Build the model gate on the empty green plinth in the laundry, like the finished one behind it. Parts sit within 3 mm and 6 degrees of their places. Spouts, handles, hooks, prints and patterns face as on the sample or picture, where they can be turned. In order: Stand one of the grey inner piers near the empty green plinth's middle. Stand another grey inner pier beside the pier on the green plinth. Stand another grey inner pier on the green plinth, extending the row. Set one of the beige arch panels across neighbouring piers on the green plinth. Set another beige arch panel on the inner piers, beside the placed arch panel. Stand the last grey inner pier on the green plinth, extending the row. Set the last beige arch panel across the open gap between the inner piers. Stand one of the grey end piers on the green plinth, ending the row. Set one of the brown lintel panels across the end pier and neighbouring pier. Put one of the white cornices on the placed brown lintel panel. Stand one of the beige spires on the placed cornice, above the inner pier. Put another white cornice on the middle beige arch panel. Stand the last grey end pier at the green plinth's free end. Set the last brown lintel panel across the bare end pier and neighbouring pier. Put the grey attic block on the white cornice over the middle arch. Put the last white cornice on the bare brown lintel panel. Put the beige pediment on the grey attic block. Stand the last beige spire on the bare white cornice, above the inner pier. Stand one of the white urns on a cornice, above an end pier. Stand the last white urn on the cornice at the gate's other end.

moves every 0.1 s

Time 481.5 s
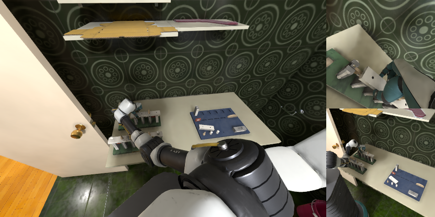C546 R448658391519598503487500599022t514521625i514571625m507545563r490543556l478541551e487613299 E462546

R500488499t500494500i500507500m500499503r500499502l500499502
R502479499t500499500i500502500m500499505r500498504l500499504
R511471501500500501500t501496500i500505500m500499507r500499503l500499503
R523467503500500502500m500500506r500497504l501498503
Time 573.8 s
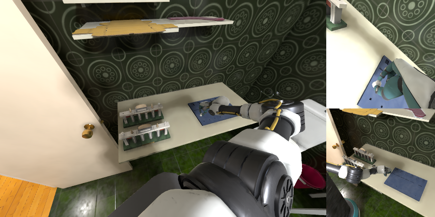C546 R572663397501600500464500593005t515532624i516559625m507544566r491541558l479541552e595569309 E462546

R444489490500496501500
R445489489500496500500m500501498r500501499l500501499
R445489488500496500500
R445489488500495501500
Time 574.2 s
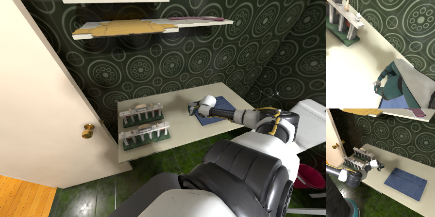C546 R549659394500600500459500591006t515532624i516559625m507545563r490542556l478542551e594579306 E462546

R445489488500495501500r499502499
R445490488500495500500
R445490488500495500500
R445491488500495500500
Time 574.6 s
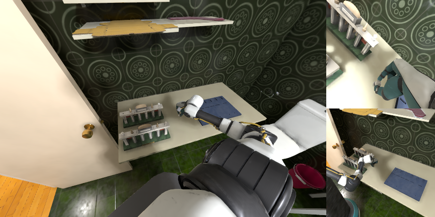C546 R526655389500600500452500588006t515532624i516559625m507545563r490543556l478542551e584599302 E462546

R445491488500496500500
R445491488500496500500
R446490488500495500500
R445490488500495500500
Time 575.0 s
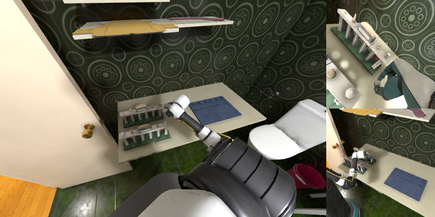C546 R503652384500600500446500584006t515532624i516559625m507545563r490543556l478542551e562618299 E462546

R445490489500496500500
R444491490500496500500
R444490491500495500500
R445490492500495500500
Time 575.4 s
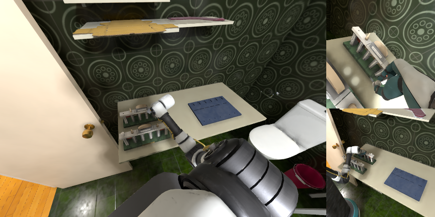C546 R481648381500600500441500581006t515532624i516559625m507545563r490543556l478542551e534627297 E462546

R445490494500495500500
R445490496500496500500
R445489499500496500500
R446489501500495500500
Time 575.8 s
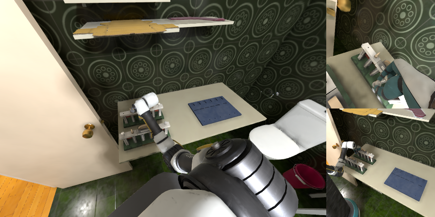C546 R458645379500600500436500577006t515532624i516559625m507545563r490543556l478542551e508625296 E462546

R446489506501495500500
R447490512501495500500
R449491517501496500500
R451494521500496500500
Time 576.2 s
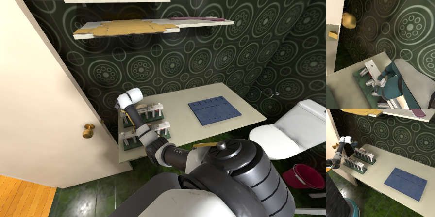C546 R436641385500600500431500572006t515532624i516559625m507545563r490543556l478542551e491614302 E462546

R456502521500496500500
R462509519501497501500
R477515511501498501500
R490515505
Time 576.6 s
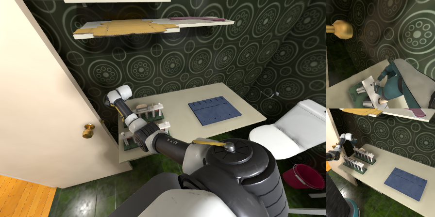C546 R420644392501600500427501568006t515532624i516559625m507545563r490543556l478542551e482600310 E462546

R499510500
R501502499
hold
hold
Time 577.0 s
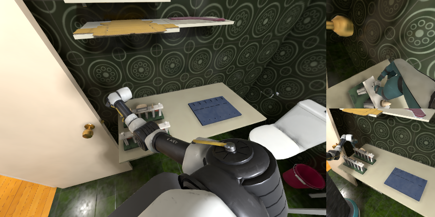C546 R420647393500600500427500568006t515532624i516559625m507545563r490543556l478542551e481600310 E462546

hold
hold
R501499499
R502500499
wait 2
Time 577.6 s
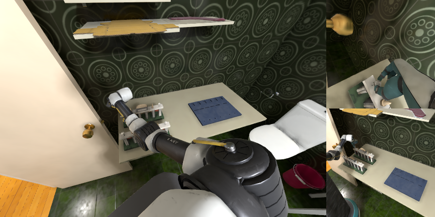C546 R420648393500600500427500568006t515532624i516559625m507545563r490543556l478542551e482600310 E462546

hold
R499499498
R499501498
R499503498
R500503499
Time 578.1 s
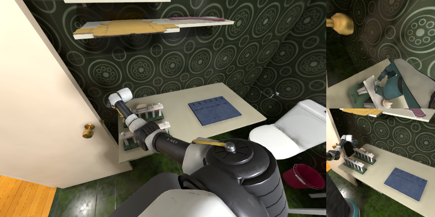C546 R420649393500600500427500568006t515532624i516559625m507545563r490543556l478542551e482600310 E462546

R500501499
hold
hold
R500500498
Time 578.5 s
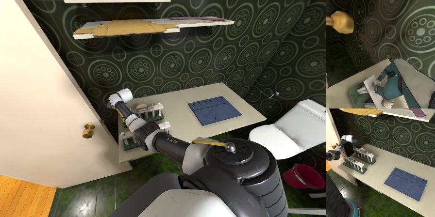C546 R420650393500600500427500568006t515532624i516559625m507545563r490543556l478542551e482600310 E462546

R500501498t501510497i501492497
R500501499t500503499i500497499
R500500499t500499500i500501500
R500498499t500496500i500503500
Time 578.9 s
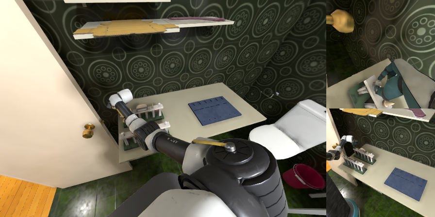C546 R420651393500600500427500568008t515530624i515561625m507545563r490543556l478542551e482600311 E462546

R500495498t500495500i500505500
R500488498t500494500i499507500m500498503r500498504l501498502
R501482498i499506500m500499504r500499503l501497503
R507479500500501500500t501491500i500511500m499499507r500498506l500499504
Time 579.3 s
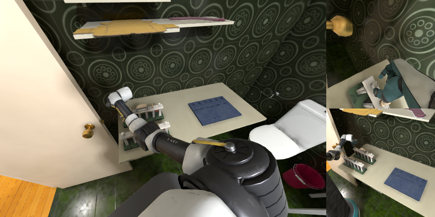C546 R420646393500600500427500568017t515524624i515569625m507544567r490542559l479539553e482600310 E462546

R516479502t500493500m499500504r500500504l500499503
R531480505500503500500m500500502r500500503
R544481508500504500500t500498500m500500504r500500502l501500502
R552484509500504500500r500500502l501500502
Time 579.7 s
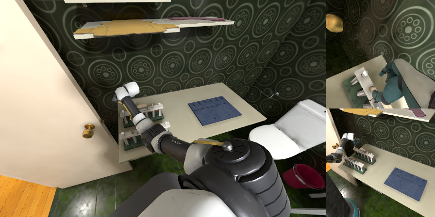C546 R435639396500600500430500572027t515518624i515576625m506544572r490541563l479539557e488605311 E462546

R553486510500504500500r500500502
R553488509500505500500r500500502l500500502
R552489509499505500500m500500501
R553489509499505499500r500499501
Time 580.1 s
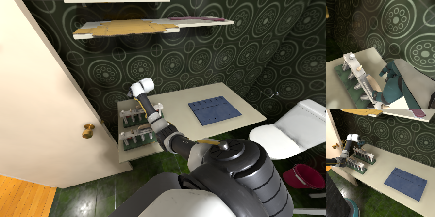C546 R457634400499600500435500576027t515518624i515577625m506544574r490541565l478539559e503612314 E462546

R554489510500505499500
R553490510500504500500
R553490510500504500500
R553490510500505500500
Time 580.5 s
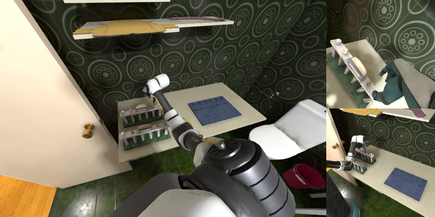C546 R477631404500600500440500580028t515518624i515577625m506544574r490540566l478539559e522613318 E462546

R553490509500505500500
R552490509500505500500
R549491508500504500500
R536493506500503500500
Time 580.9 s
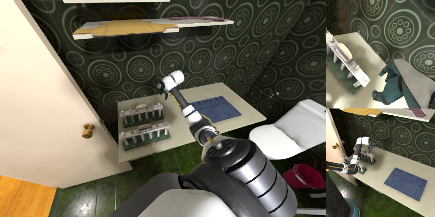C546 R498628409500600500446500584028t515518624i515577625m506544574r490540566l478539559e543609321 E462546

R523494503500502500500
R510496501
hold
hold
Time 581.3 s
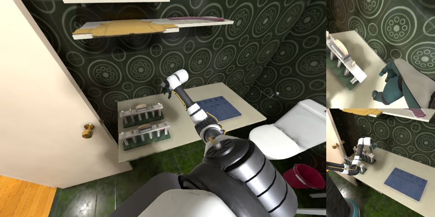C546 R504627410500600500447500585028t515518624i515577625m506544574r490540566l478539559e549607321 E462546

R500498499
hold
hold
hold
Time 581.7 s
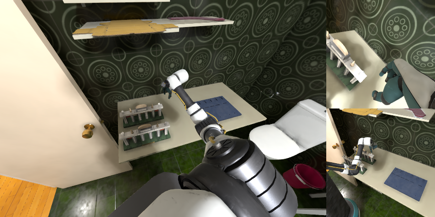C546 R504627410500600500447500585028t515518624i515577625m506544574r490540566l478539559e549607322 E462546

hold
hold
hold
hold
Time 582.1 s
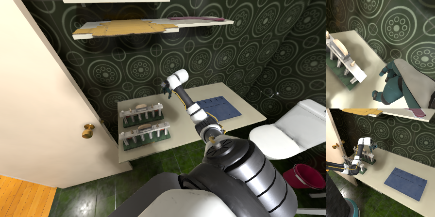C546 R504627410500600500447500585028t515518624i515577625m506544574r490540566l478539559e549607322 E462546

hold
hold
hold
hold
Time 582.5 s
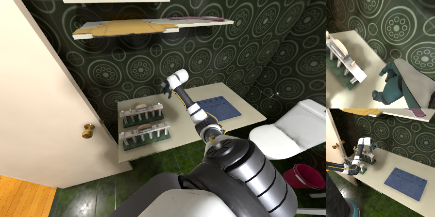C546 R504627410500600500447500585028t515518624i515577625m506544574r490540566l478539559e549607322 E462546

done
